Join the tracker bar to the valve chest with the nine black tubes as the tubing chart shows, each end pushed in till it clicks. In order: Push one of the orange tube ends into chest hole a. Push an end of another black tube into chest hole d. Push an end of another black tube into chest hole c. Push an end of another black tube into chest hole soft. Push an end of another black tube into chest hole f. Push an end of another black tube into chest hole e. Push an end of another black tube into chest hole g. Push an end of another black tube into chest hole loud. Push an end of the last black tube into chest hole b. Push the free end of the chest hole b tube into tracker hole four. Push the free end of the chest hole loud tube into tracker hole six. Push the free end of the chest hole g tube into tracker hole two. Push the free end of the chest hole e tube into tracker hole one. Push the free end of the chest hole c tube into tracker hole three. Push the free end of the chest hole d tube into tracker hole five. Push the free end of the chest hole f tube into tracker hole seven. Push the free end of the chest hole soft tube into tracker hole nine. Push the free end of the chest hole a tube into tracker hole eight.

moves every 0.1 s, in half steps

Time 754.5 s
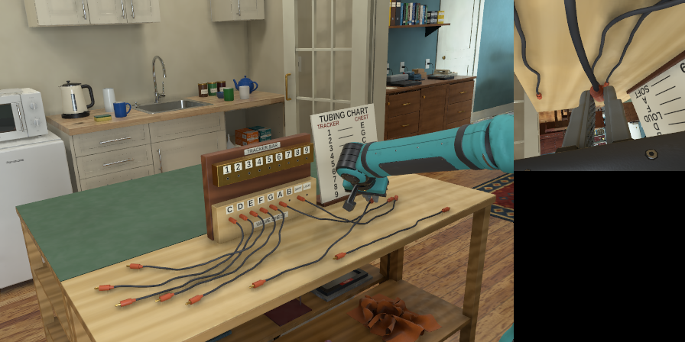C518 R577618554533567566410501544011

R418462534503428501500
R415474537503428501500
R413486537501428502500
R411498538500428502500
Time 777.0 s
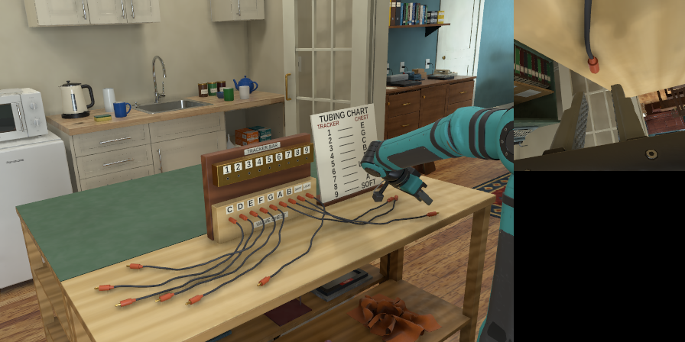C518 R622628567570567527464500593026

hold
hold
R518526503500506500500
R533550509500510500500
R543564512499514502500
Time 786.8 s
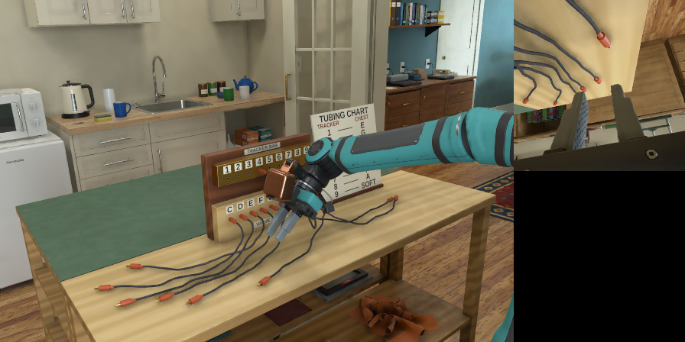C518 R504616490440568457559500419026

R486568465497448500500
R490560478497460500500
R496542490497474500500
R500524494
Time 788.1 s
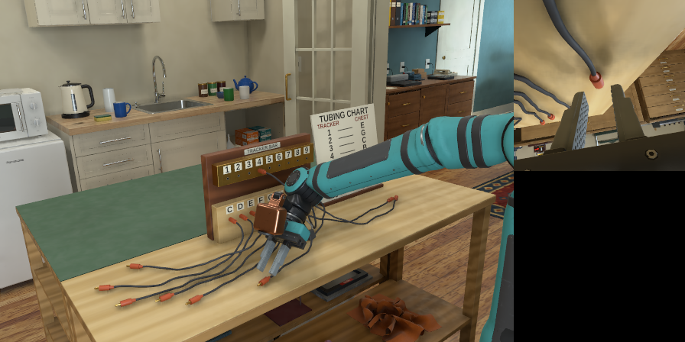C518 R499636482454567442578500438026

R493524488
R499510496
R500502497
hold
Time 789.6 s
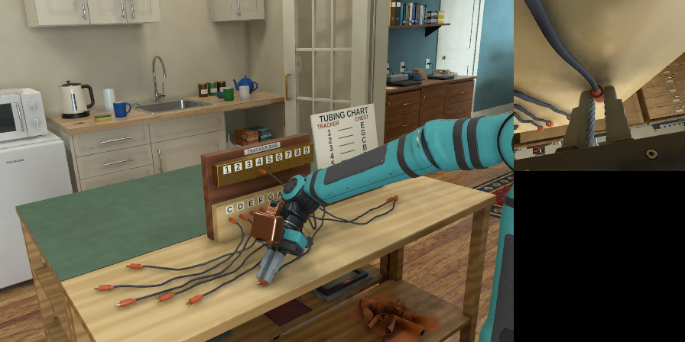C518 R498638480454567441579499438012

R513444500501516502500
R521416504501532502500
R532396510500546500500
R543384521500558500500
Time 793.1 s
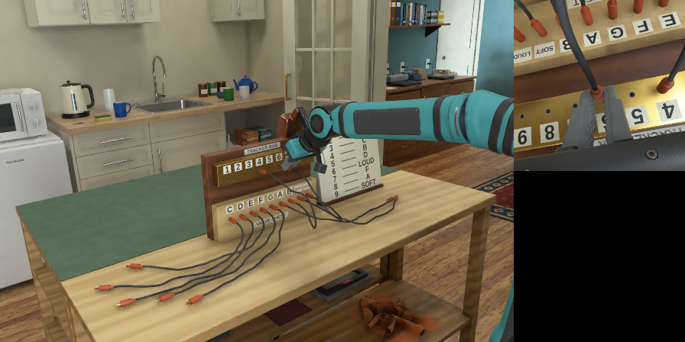C518 R517595560456567560419500441012

R493498510
R492498511
R493496510
R495496511
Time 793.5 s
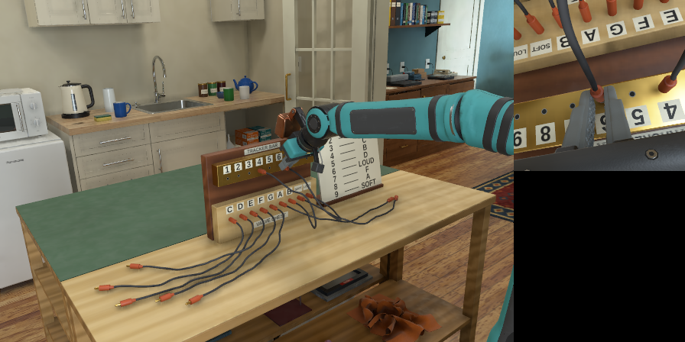C518 R515595562456567560419500441012

R495496511
R493498512
R491498513
R491498513
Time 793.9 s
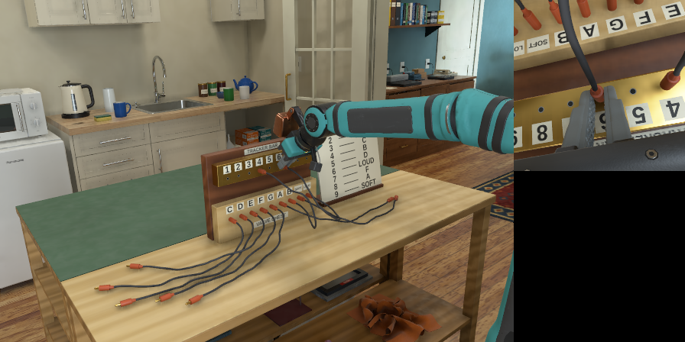C518 R514595564456567560419500441012

R492498511
R492498511
R495498506
R500498500
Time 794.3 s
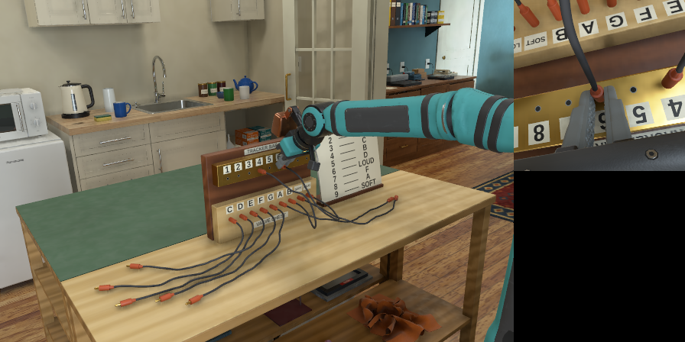C518 R513595565457568560419500441012

R501498498
hold
hold
R503496500500500500500
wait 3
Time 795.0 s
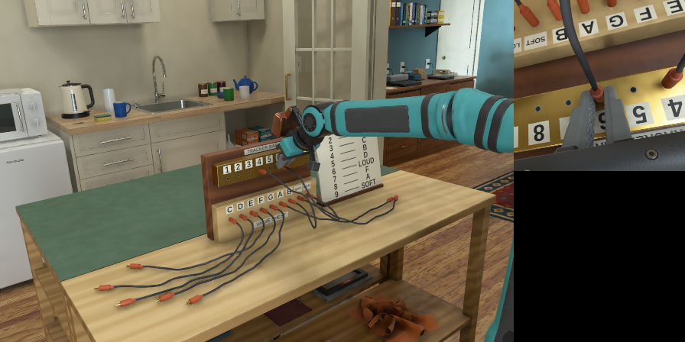C518 R513595565457568560419500441012

R501498498500500500515
hold
hold
R504496498
hold
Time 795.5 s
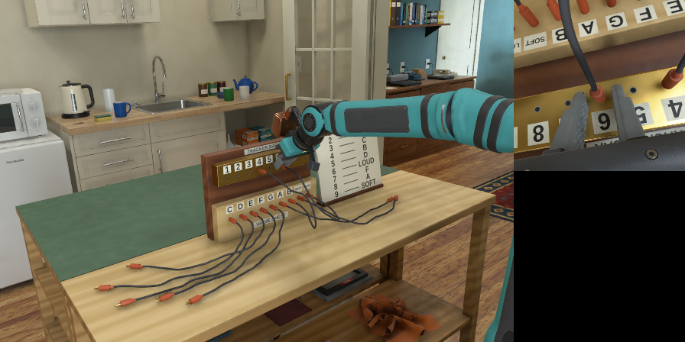C518 R513595565457568560419500441027

R508488489502498501500
R512480477502496501500
R515470446502486501500
R513466412502474501500
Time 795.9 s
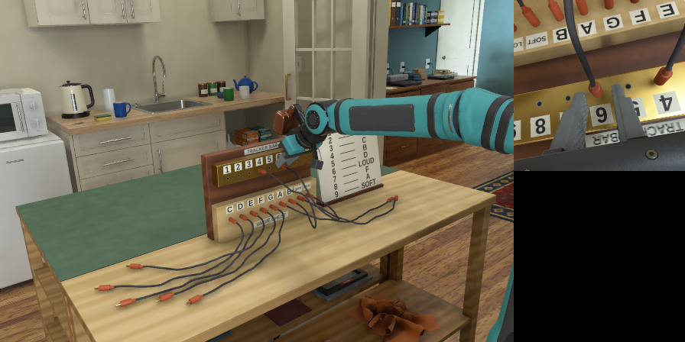C518 R515592561454567559421500438027

R499476376500456500500
R480492347499442502500
R460510336499432501500
R446526337499428501500
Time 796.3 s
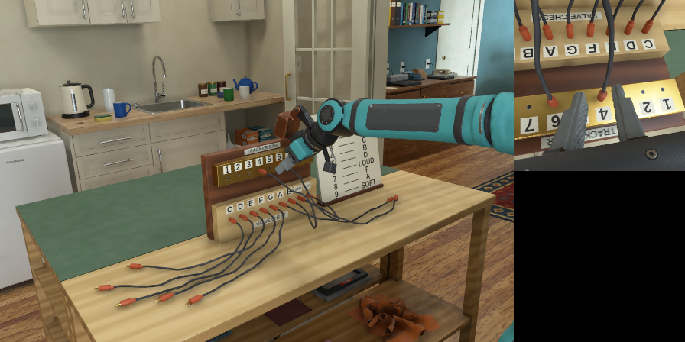C518 R511591539440567543442500418027

R436534344498426501500
R431540352498426501500
R427544358498424501500
R424546362498424501500
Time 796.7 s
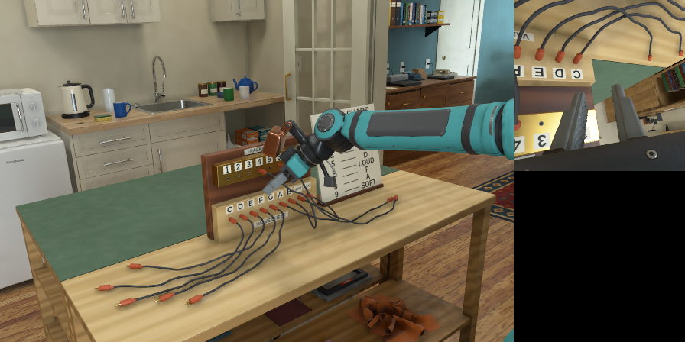C518 R501598516428567517477501403027

R422548366498424501500
R419550368498424500500
R415554373498424502500
R412558373498424502500
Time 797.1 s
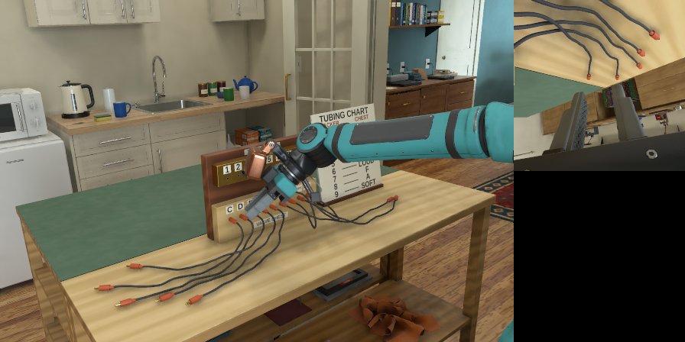C518 R488606496427567488517501401027

R406564372498424502500
R401568374498424500500
R401574384498430499500
R407578398498438499500
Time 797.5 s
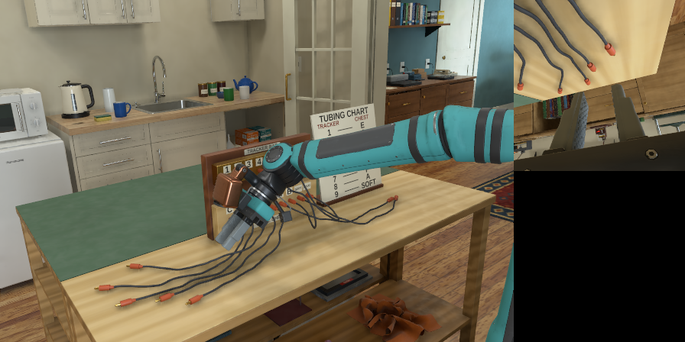C518 R473616478437568462552501415027

R426576422497450501500
R447568446497462501500
R470550470499476502500
R486530486
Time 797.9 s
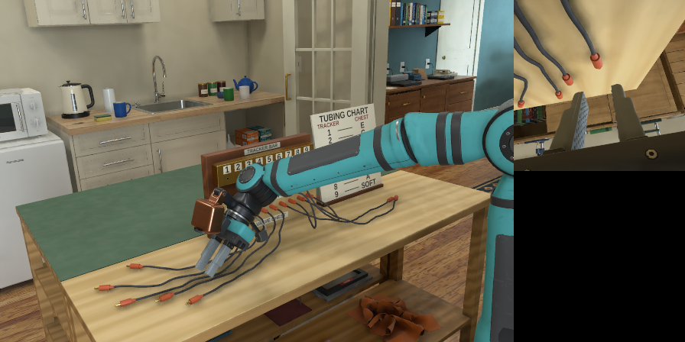C518 R465627470446567450568500427027

R495514493
hold
hold
hold
hold
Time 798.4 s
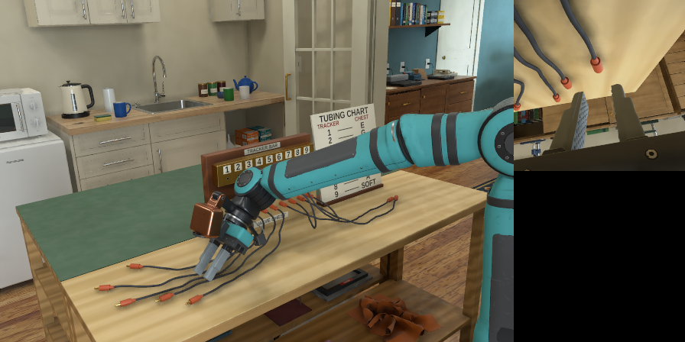C518 R464628469446567449569500428027

R490524488
R478548474
R471562467
R474556470
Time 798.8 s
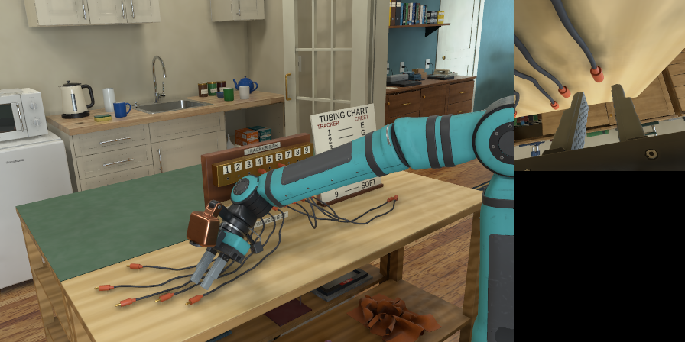C518 R461634467446567449569500428027

R484538479
R491524489
hold
hold
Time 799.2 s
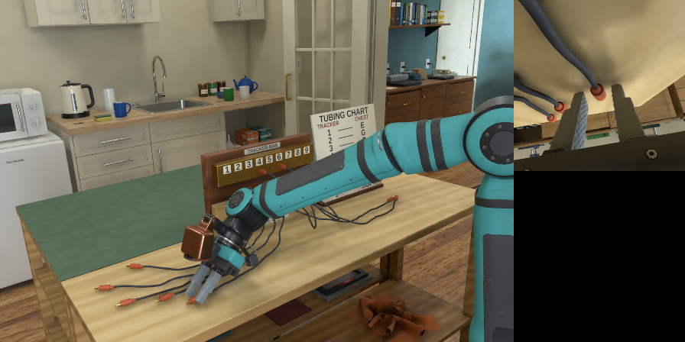C518 R459639464446567449569500428027

hold
hold
R503498497500500500473
hold
hold
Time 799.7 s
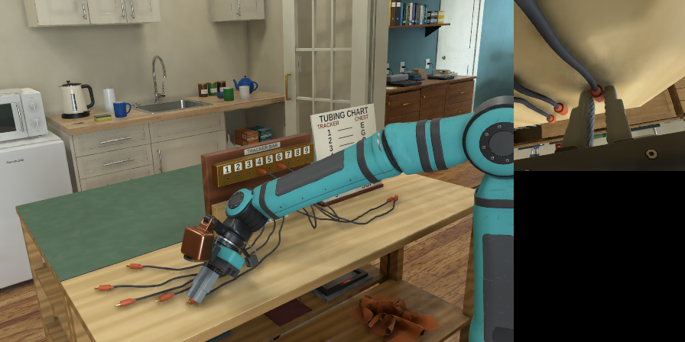C518 R459639464446567449569500428012

hold
R501496499
R501492499
R503476500500504500500
R504456504500510500500
R510428512500520500500
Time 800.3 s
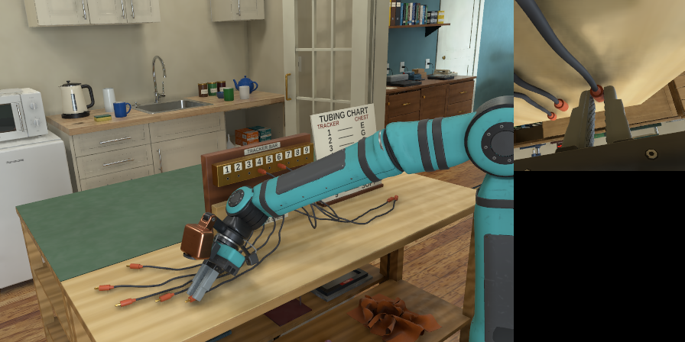C518 R459637464445567450568500427012

R517404526500536500500
R525388541500548500500
R535380556500560500500
R540384569502566501500
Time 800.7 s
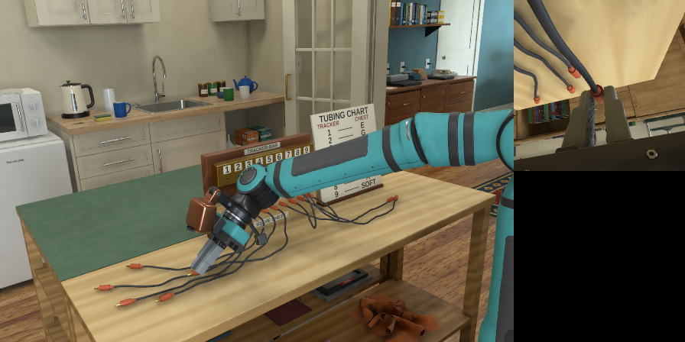C518 R461624468438567460554499416012

R545394577502568501500
R548406585502568501500
R551416589502570501500
R554424593502570501500
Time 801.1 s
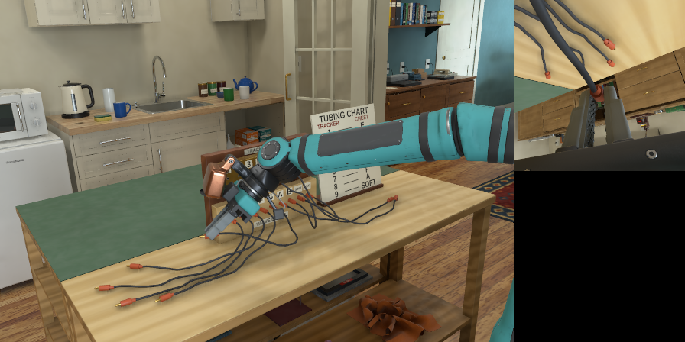C518 R469607482427567487517499401012

R554432597502570502500
R554440601502570502500
R555446603502570502500
R556454609502570500500
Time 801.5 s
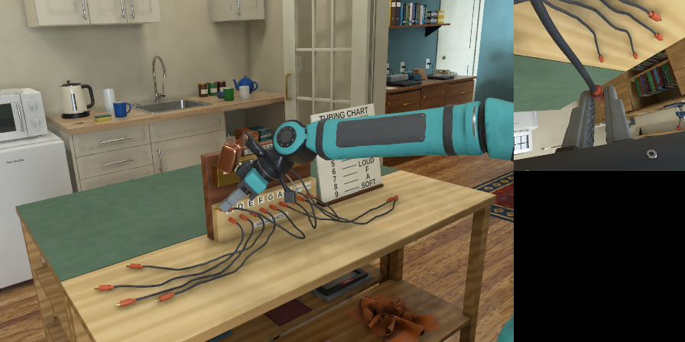C518 R477597497427567514480499402012

R557460611502570500500
R558466618502570499500
R557474626502570499500
R550484629502568499500
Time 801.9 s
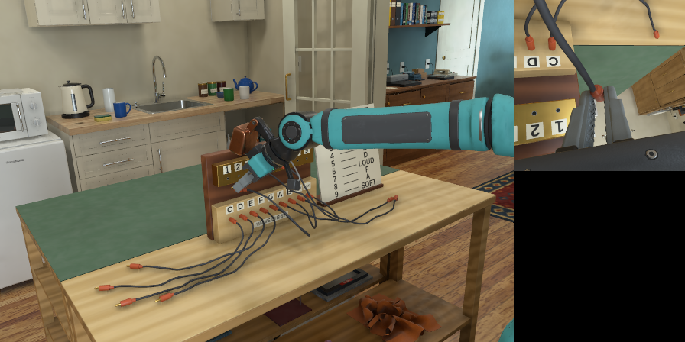C518 R485592515437567539447499415012

R539498629502564499500
R521508617502554499500
R505518595501542499500
R495522567501528499500
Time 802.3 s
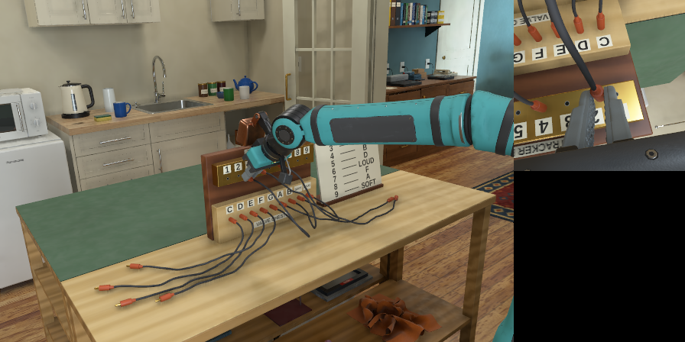C518 R490592533452567556424499435012

R493516539
R496508518503508500500
hold
hold
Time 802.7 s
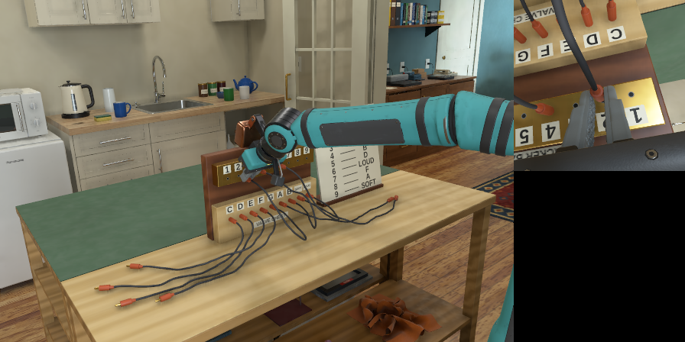C518 R488594538456567560419500441012

hold
hold
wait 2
R500498500
R498498506
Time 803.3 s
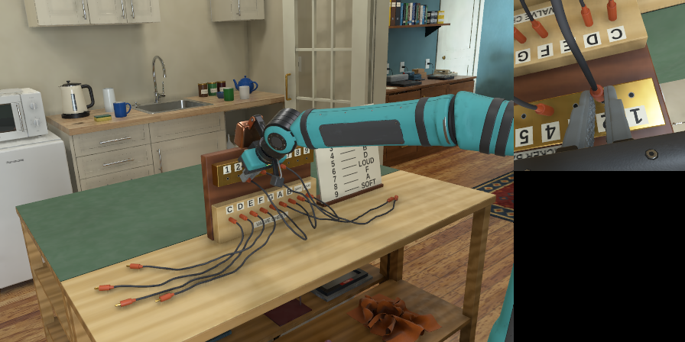C518 R488595538456567560419500441012

R496498509
R495500511
R493498512
R493498512
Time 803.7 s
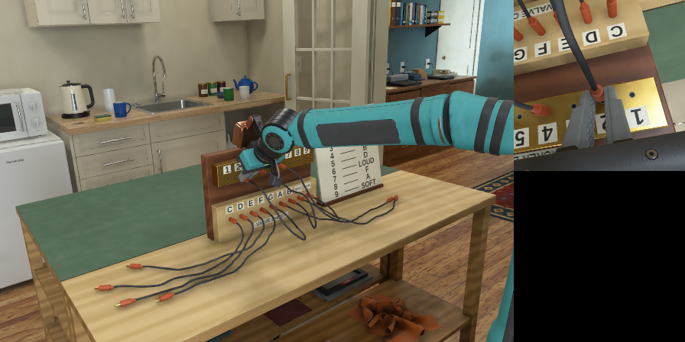C518 R487595540456567560419500441012

R493496512
R493496510
R493496510
R493498510
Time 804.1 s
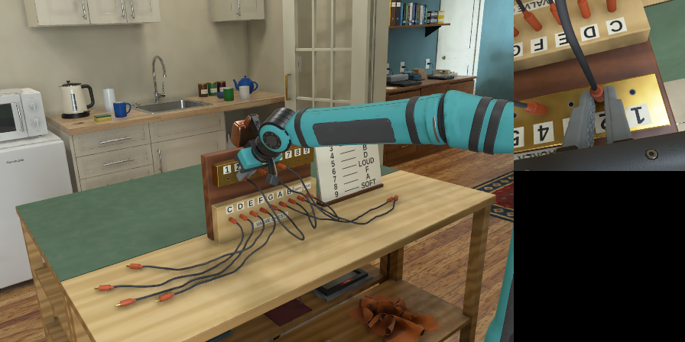C518 R486595542456567560419500441012

R493498512
R492498514
R491498513
R492498511500500500500
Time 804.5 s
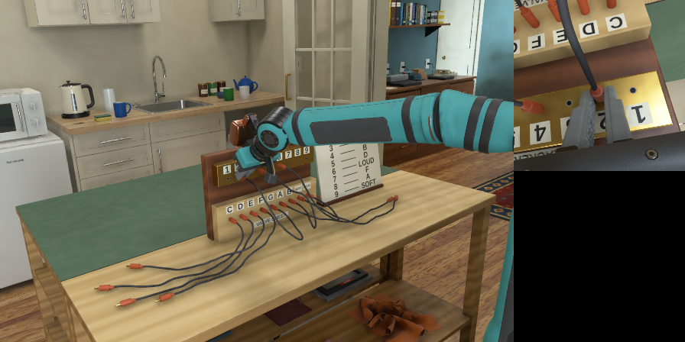C518 R484595543456567560419500441012

R493498510
R496498505
R500500500
R501500498
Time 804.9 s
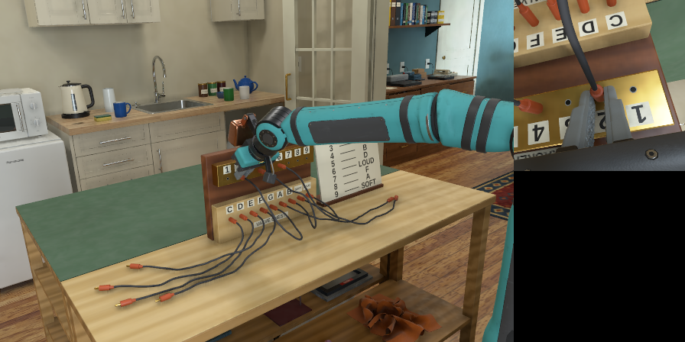C518 R484595544457567560419500441012

hold
hold
R503498500
hold
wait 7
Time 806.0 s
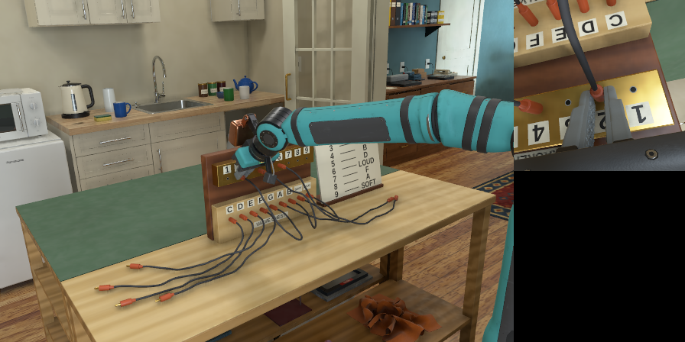C518 R484595544456567560419500441012

R501496498500500500515
hold
hold
R504496498
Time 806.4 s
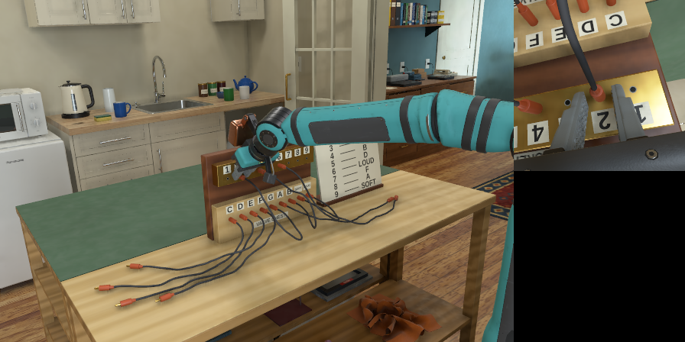C518 R484595544456567560419500441027

R506492492
R512484484
R510474463500494500500
R506466435500488500500
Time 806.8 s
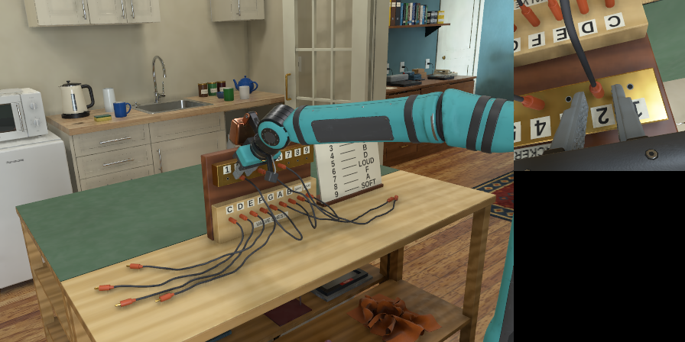C518 R485593541456567559420500440027

R483476408500478500500
R448498390499470502500
R414526387500462500500
R387548393499458502500
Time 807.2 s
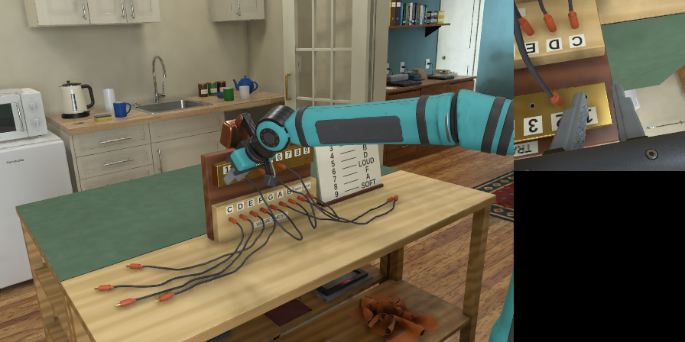C518 R477593525447567552430501428027

R371560403500454500500
R365566415499452501500
R359572427498452501500
R357576435498452501500
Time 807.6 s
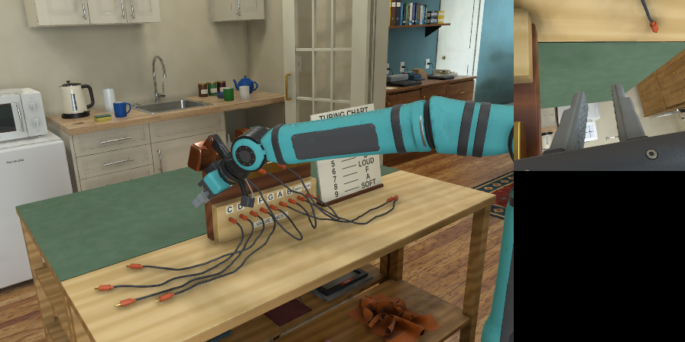C518 R456603512436567538449500414027

R356578444498452501500
R355580451499452503500
R363582462499456503500
R375582472499462503500
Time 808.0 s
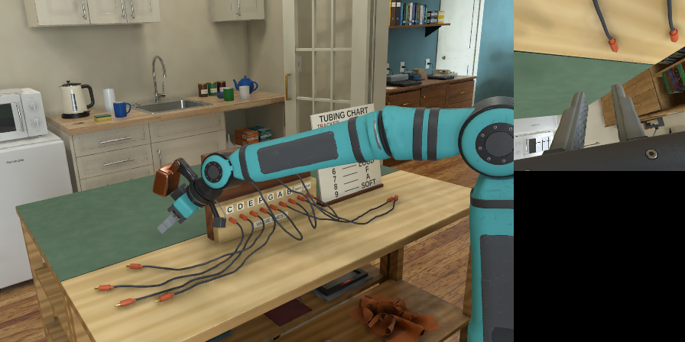C518 R434616505429567521472500404027

R400578482501470502500
R429570490501478502500
R458554495500484502500
R481534498
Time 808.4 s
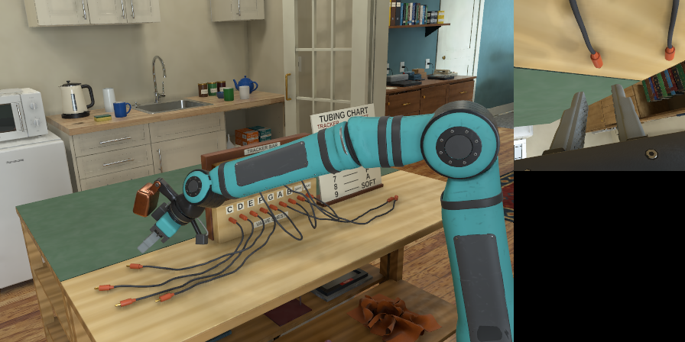C518 R423627504427567512484500401027

hold
R500504498
hold
hold
R484524500
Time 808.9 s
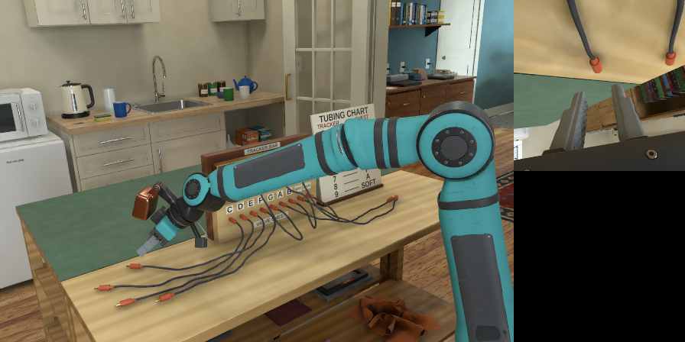C518 R422628503426567511485500401027

R466548503
R456562505
R460558504
R476538502500500500500
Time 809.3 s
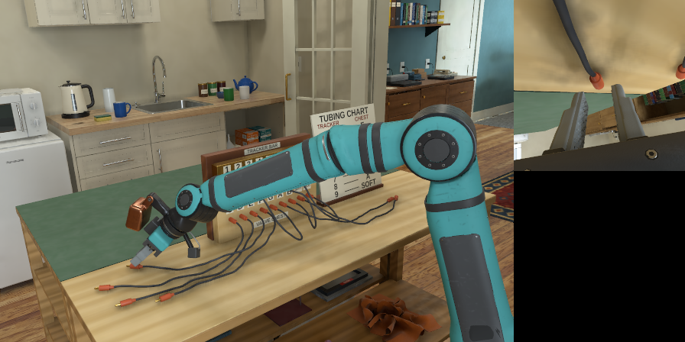C518 R417636504427567511485500401027

R488522500
hold
hold
hold
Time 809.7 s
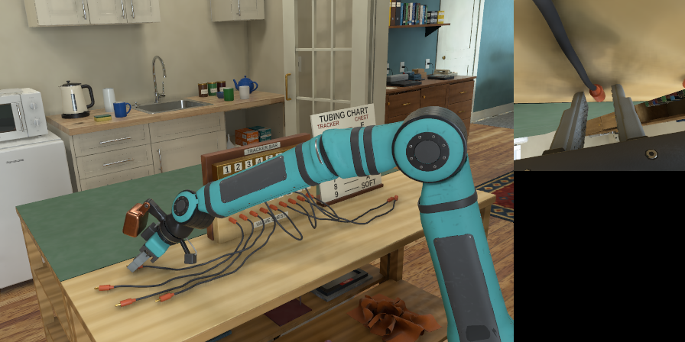C518 R415639505427567511485500401027

R502498500
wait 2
R502496498500500500473
R502496498
hold
